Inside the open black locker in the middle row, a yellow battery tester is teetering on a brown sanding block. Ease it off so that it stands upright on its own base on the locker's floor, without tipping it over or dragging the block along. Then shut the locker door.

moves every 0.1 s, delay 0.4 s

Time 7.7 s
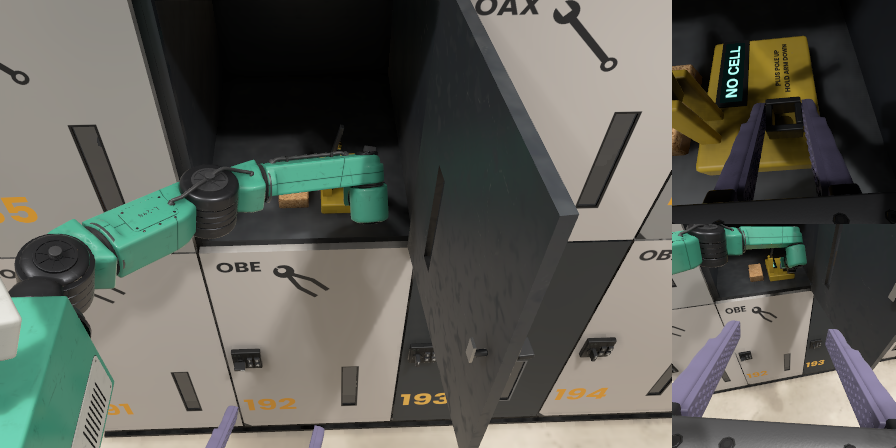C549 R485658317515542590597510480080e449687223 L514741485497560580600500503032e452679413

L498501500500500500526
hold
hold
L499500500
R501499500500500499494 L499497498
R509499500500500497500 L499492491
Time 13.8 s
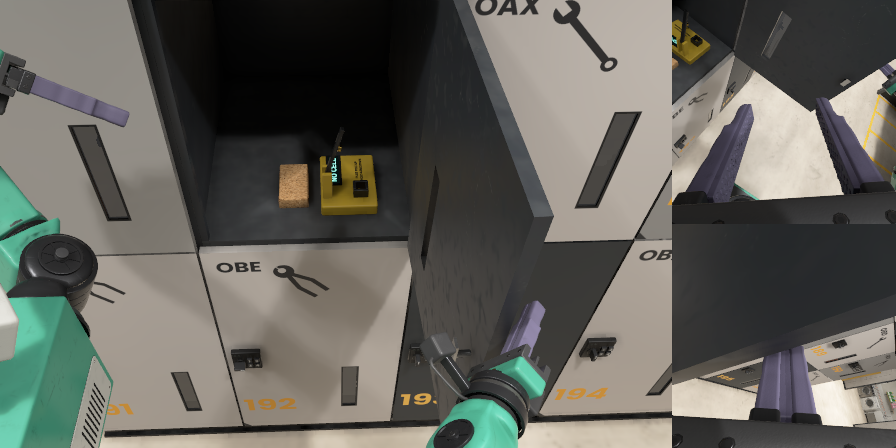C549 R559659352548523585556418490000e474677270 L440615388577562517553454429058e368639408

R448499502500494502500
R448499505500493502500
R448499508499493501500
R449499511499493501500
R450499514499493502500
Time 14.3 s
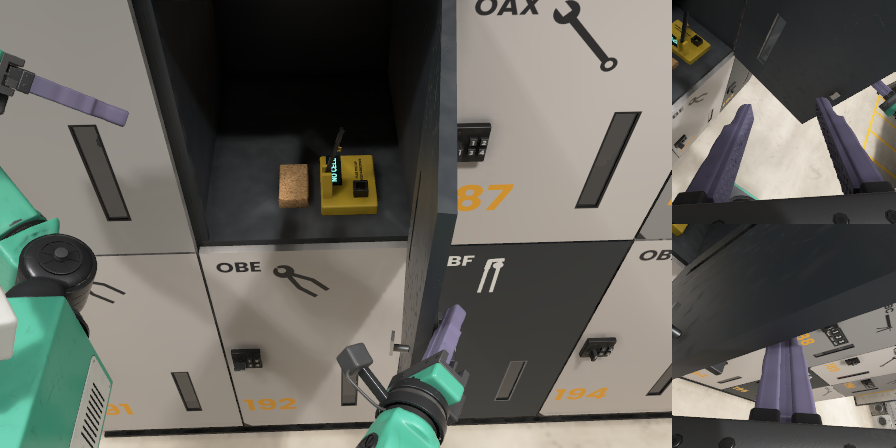C549 R534659351539525589559420496000e471686257 L440615388577562517553454429058e368639408

R451499516499493502500
R451499518499493502500
R452499521499493502500
R453498523499493502500
R455498525499493501500
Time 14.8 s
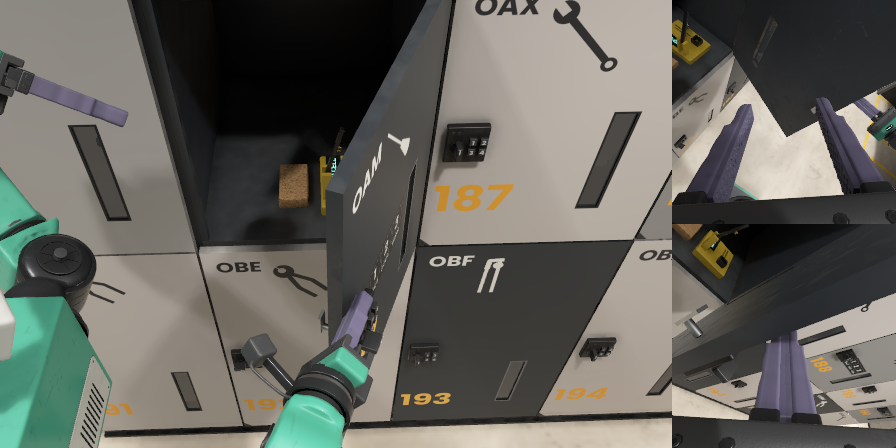C549 R505660358527527592562422505000e468689251 L440615388577562518553454429058e368639408

R456499527499493501500
R458500530499494502500
R460499531499494501500 L498499499500500500460
R462499533499493501500 L498499499500500500460
R464499535499493501500 L498499499500500500460
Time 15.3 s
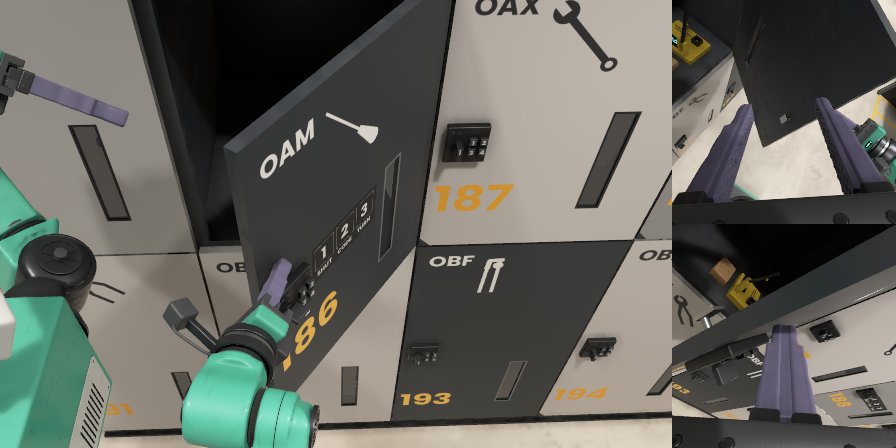C549 R482659370516529594563423513000e470687256 L440615388577562518553454429058e368639408

R467499535499494501500 L499500499500500500460
R471499534499495501500 L499500499500500500475
R476499531499495501500
R480498527500495501500
R484498523500496501500 L499499497
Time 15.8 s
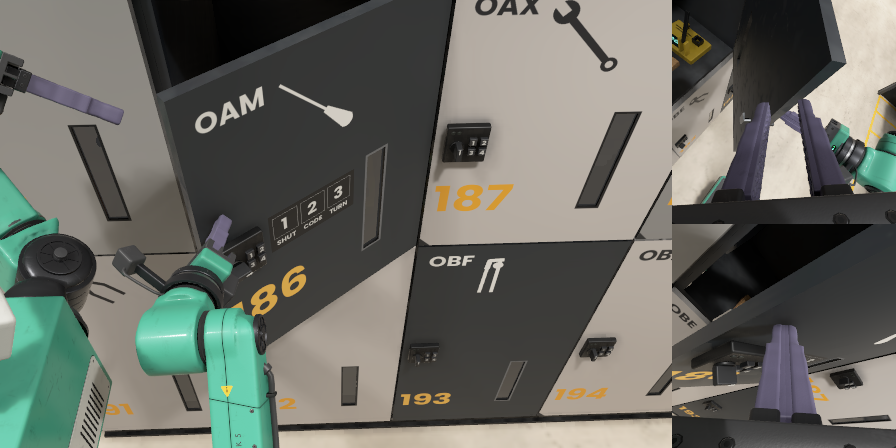C549 R462660389504532595563425523000e473681273 L440615388577562518553454429018e368638407

R488499519500497501500
R491499516
R492498514500498500500e497488512
R493499511e499487507
R495499508500499500500e499490505
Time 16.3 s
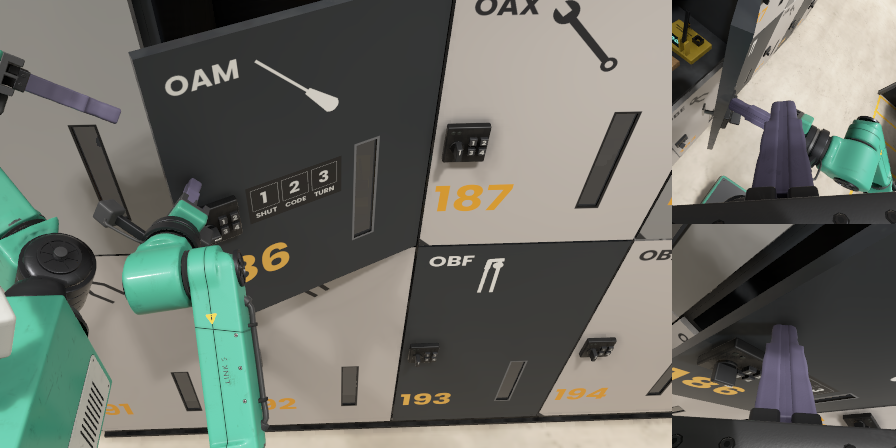C549 R450660406495534594562427530000e471676289 L439615388577562518553454429000e368638407

Re499496503
hold
R499499498
hold
hold
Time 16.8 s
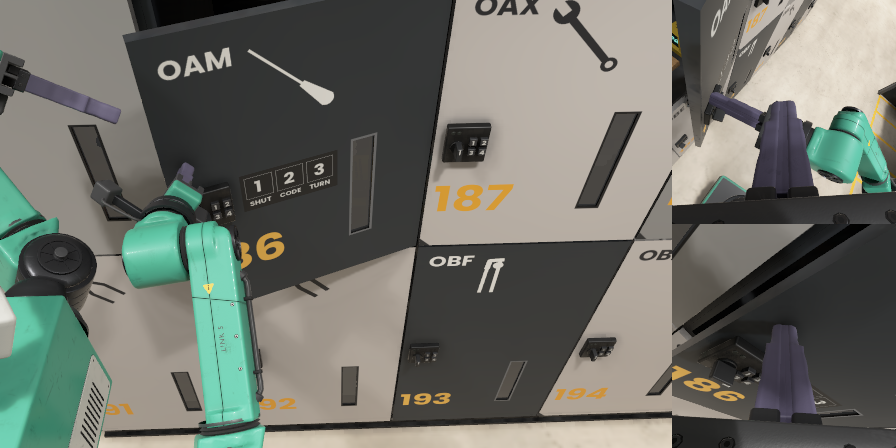C549 R447659413492535593561428532000e470671295 L439615388577562518553454429000e368638407

hold
R498499499
R498499498 L499499499
hold
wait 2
R501499490500500500510 L506505502501500503500
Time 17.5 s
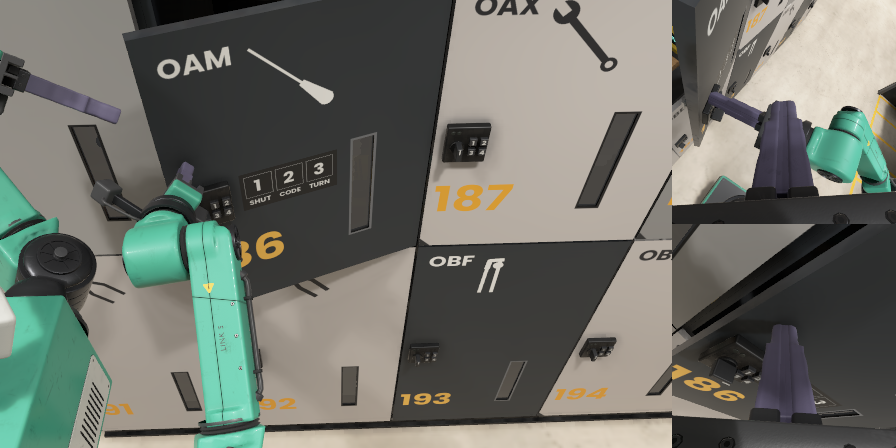C549 R447659413492535593561428532000e470671295 L440615388577562518553454429000e368638407

R503499480500500500523 L513511507503500506500
R507499470 L521517511505499509500
R510499463500500500540 L526521516507497511500
R511499459500500500540 L525523522509495512500
R510500458500499500540 L519521528510493511500
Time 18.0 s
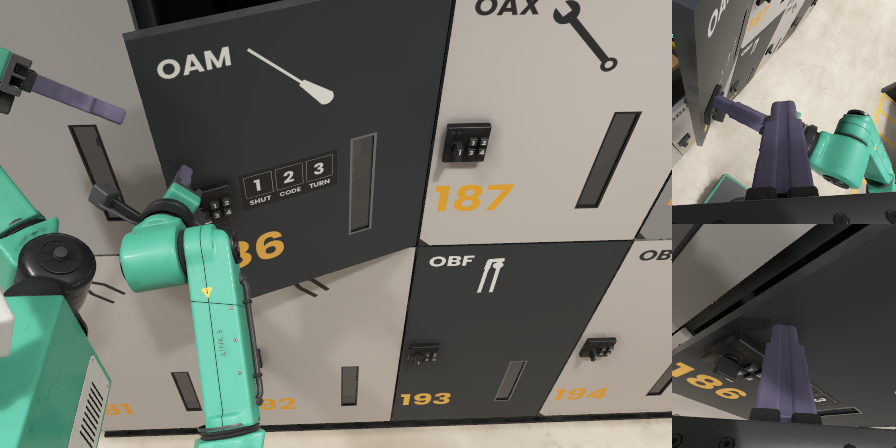C549 R447659409493535593561428532000e471672292 L442618390574565519555458428000e370638408

R508499459500499500540 L507516532509492508500
R506499463500500500540 L495510533508492505500
R503499471 L487504531505492502500
R502500480 L484500529503493499500
R501500490 L484498531503493497500
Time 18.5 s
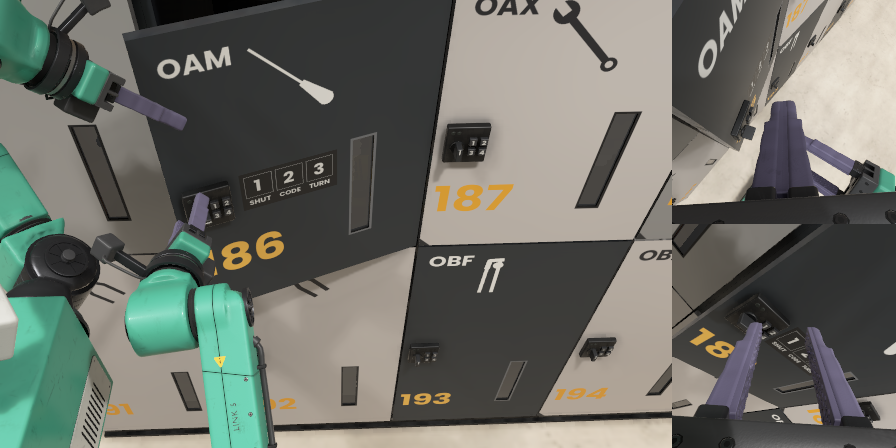C549 R453659390492534594561428531053e474676277 L454629402558574534568479429000e374633409

L485498534503492497500
R499499500 L486499535503492498500
L488499533503493498500
L490498529503493498500
L491498525502494498500
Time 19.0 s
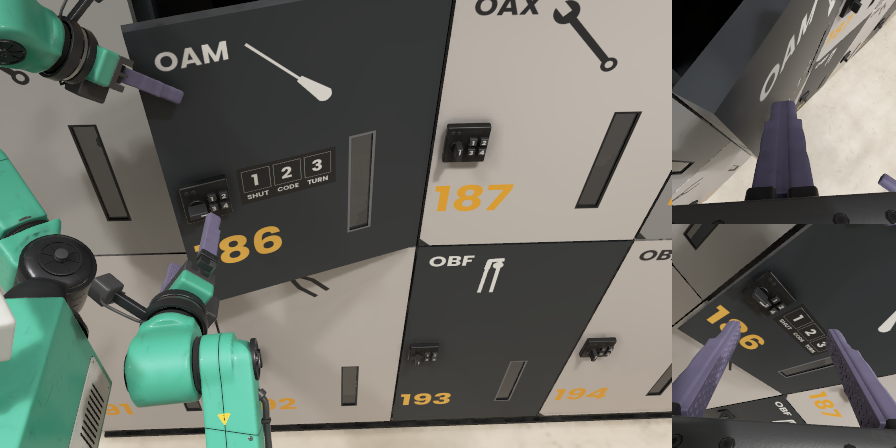C549 R455659378493534594562428531080e474680265 L447630421552571548577485438000e371640411

L493498522502495498500
L495498520502495498500
L496499518502495498500
L496499516502496499500
L496499513502497499500
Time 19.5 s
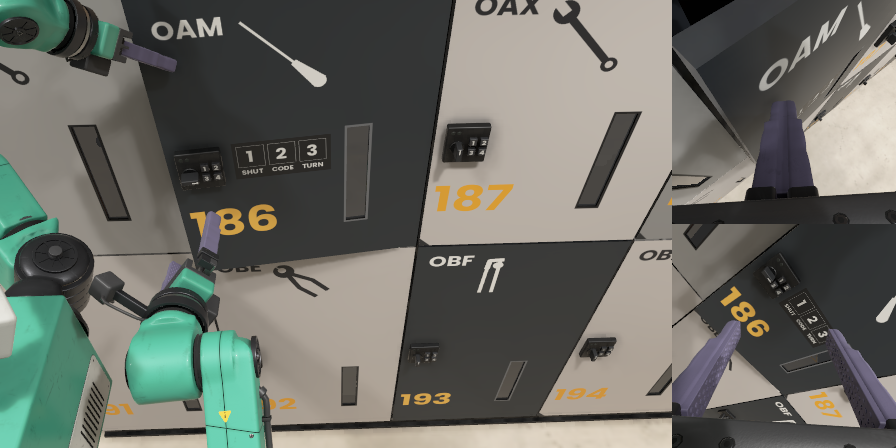C549 R455659378492534594562428531080e474680265 L443631437549567556583484447000e369645412

L497498511502497499500
L498498509
L498499507501498500500
L498499503
hold
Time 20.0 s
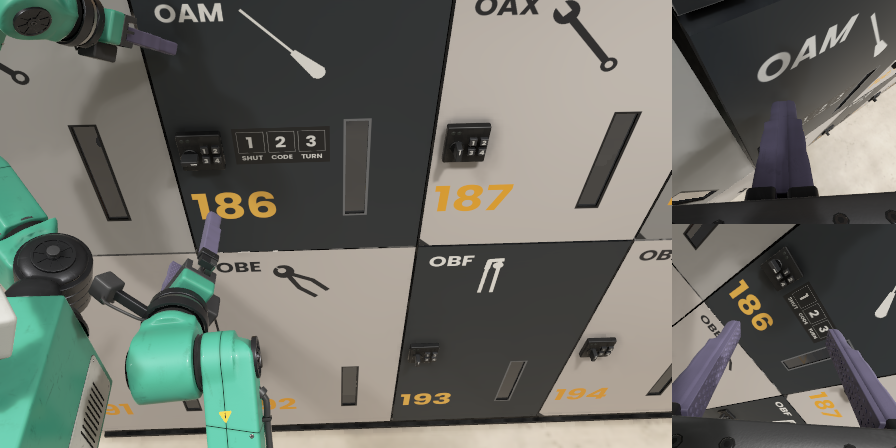C549 R455659379492534594562428531080e474680265 L442631446546565561586484452000e368646412

L498499503500500499500
hold
hold
hold
R498499502
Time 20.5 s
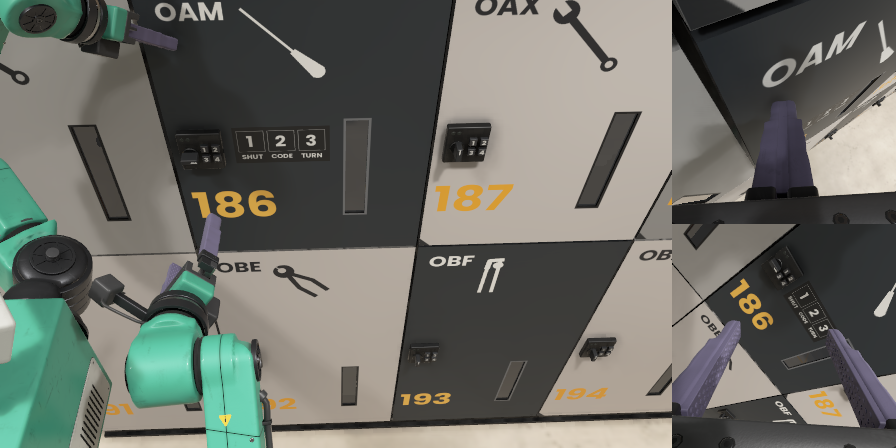C549 R455659378492534594562428531080e474680265 L442630448545564562587484453000e368646412

R498499503
R498500503
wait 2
L499499494
L501498484501500500527
L503498471
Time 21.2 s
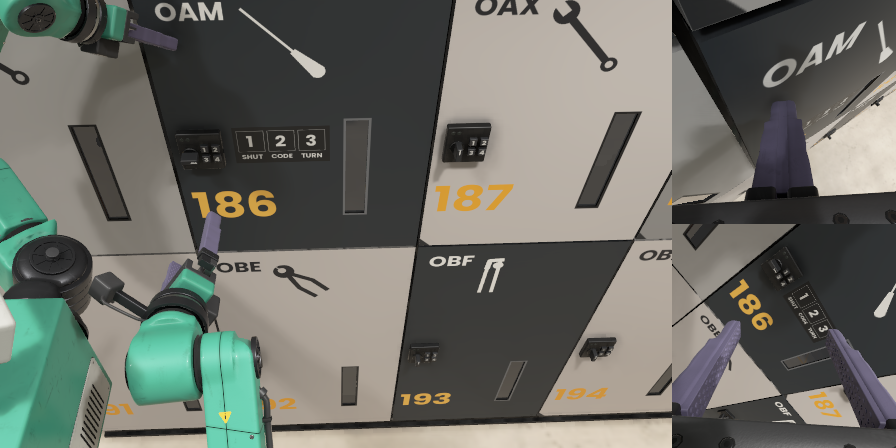C549 R455659378492534594562428531080e474680266 L442630448545564562587484453000e368647412

L504497460500500500540
L504496455500500500537
L504497458500500500540
L503498468
L502499480e504493500
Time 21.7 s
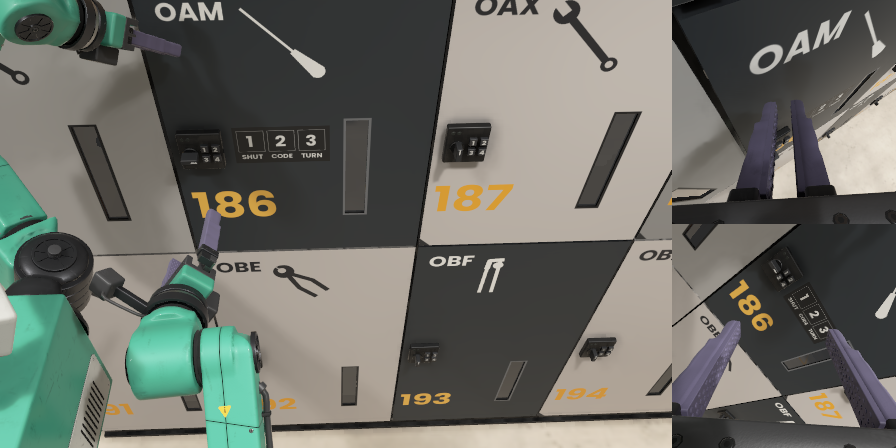C549 R455659380492534594561428531080e474680266 L443630442545564562587484453026e368645411

L500499491e504498503
L499500497
hold
hold
hold
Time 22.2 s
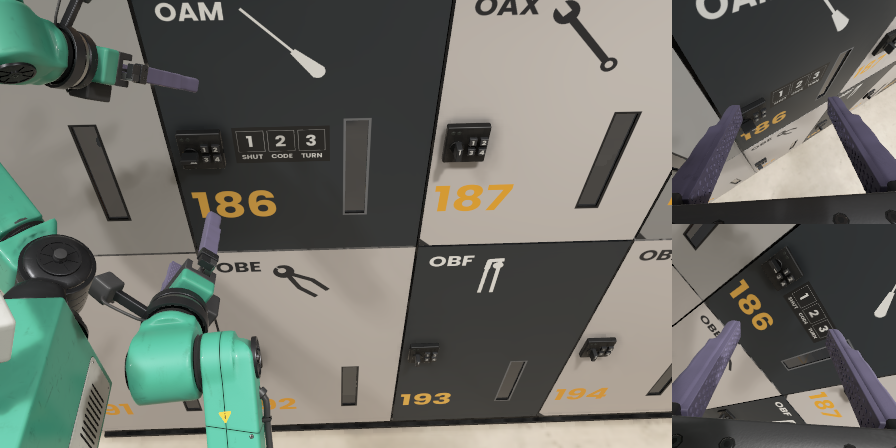C549 R455659379492534594562428531080e474680266 L445629423545564563587484454080e369638408

hold
L498498498
hold
hold
hold
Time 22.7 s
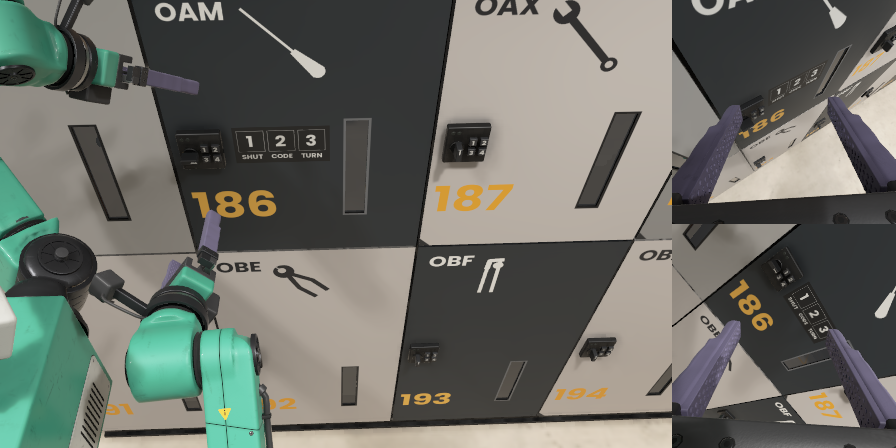C549 R455659379492534594561428531080e474680266 L445629423545564562587484453080e369638408

hold
hold
hold
hold
hold
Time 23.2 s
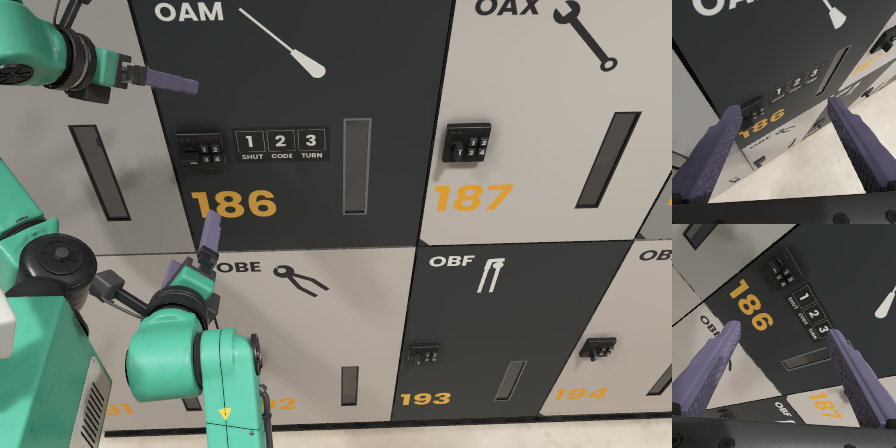C549 R455659379492534594562428531080e474680266 L445629423545564562587484453080e369638408

hold
hold
hold
hold
hold
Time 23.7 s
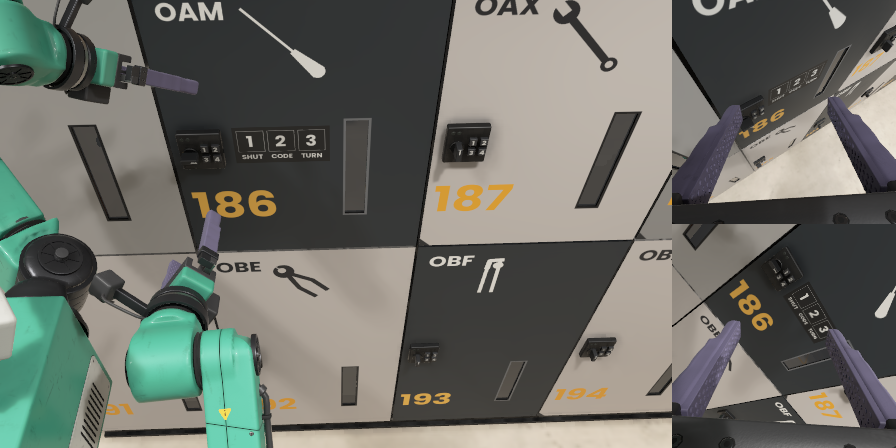C549 R455659379492534594562428531080e474680266 L445629423545564562587484453080e369638408

done
